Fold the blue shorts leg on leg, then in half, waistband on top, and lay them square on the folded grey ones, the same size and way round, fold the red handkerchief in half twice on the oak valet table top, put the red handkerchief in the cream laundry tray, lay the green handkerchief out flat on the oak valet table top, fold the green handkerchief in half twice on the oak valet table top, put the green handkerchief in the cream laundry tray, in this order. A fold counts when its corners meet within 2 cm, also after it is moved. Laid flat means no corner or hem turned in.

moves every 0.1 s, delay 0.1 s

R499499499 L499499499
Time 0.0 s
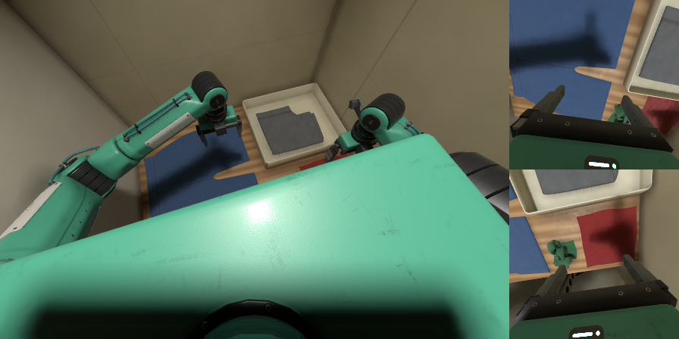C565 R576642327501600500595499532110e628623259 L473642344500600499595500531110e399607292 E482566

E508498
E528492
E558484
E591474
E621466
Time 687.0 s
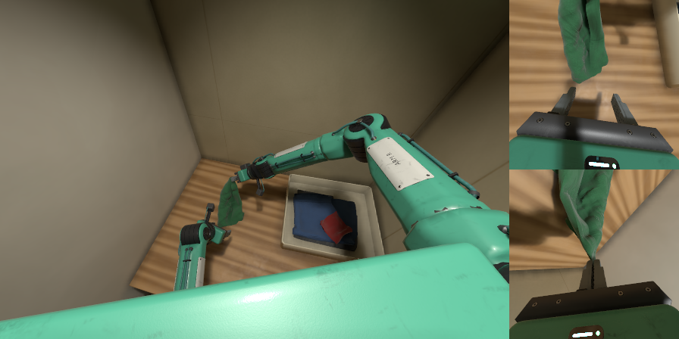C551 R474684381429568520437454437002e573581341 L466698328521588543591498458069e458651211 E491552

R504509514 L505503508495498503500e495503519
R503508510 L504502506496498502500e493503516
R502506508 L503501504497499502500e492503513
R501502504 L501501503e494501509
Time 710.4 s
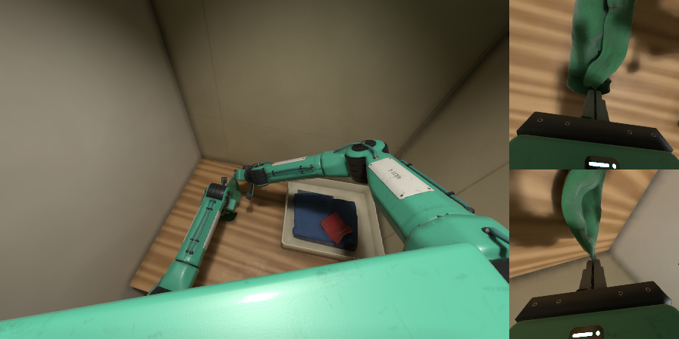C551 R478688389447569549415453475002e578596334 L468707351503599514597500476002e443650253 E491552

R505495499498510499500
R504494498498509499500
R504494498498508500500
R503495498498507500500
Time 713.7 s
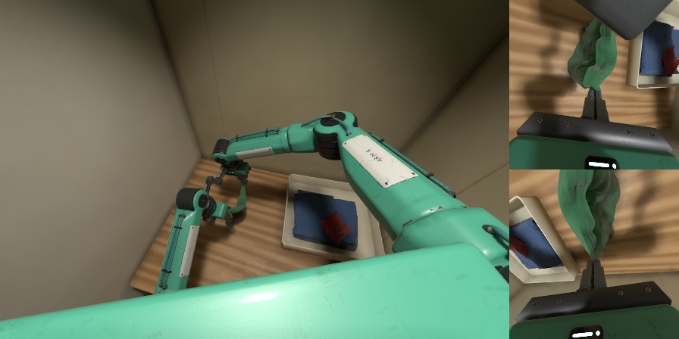C551 R490673368531595503410528534002e553579341 L475673329536592518590472466002e442654232 E491552

R513492480497502502500e519493503 L512489477501501502500
R516492479498501503500 L514490476
R517492479498501504500 L516491476501500502500
R518493479497501503500 L516493476501500502500
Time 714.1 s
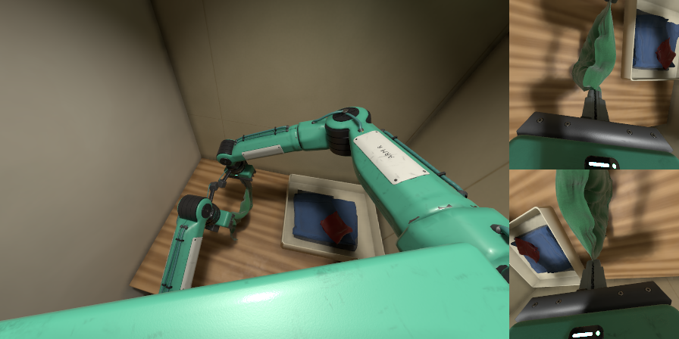C551 R495671361528596500410526535002e560577342 L479670320534592519590474465002e443654227 E491552

R518493480497501503500 L517493477500500502500
R517494479498500503500 L517494477500500502500e511498484
R518494479498500503500 L517494477
R519494479498501502500 L518495476501500501500
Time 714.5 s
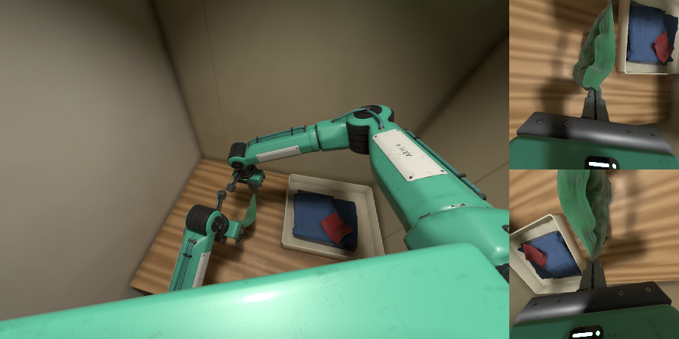C551 R503668352523597496409523535002e574575342 L487667310531593520591477465002e447653217 E491552

R519494480498501502500 L517496477501500502500
R517494481498501502500 L516497479
R514495484498501502500 L513497482500500501500
R511496487 L510498486
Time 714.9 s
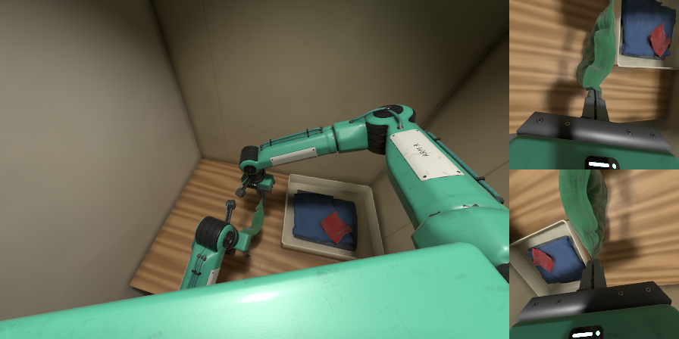C551 R510666346520598494409521536002e582574341 L493666303529593521591479465002e448652212 E491552

R507497490499500501500e508496499 L507498489
R504498494
L501499497
hold
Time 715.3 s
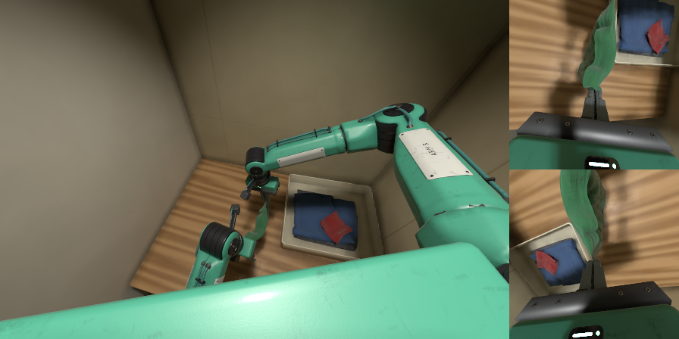C551 R513665343519598493409520536002e587573340 L496665299529594521591480465002e450652209 E491552

hold
hold
hold
hold
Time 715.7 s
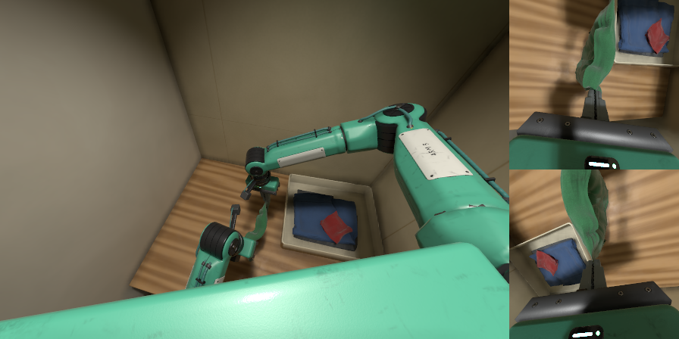C551 R513665343519598493409520535002e587573340 L496665299529594521591480465002e450652208 E491552

hold
hold
hold
hold
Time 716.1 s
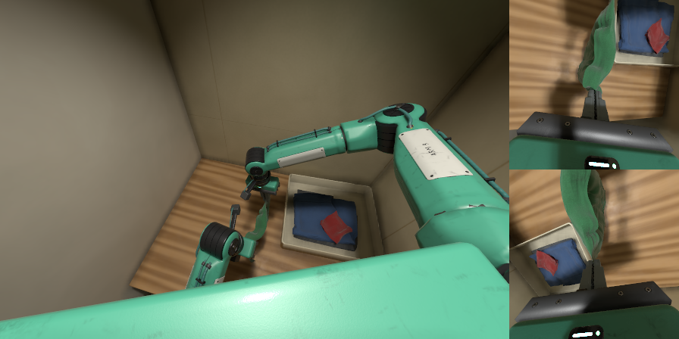C551 R513665343519598493409520535002e587573340 L496665299529594521591480465002e450652208 E491552

hold
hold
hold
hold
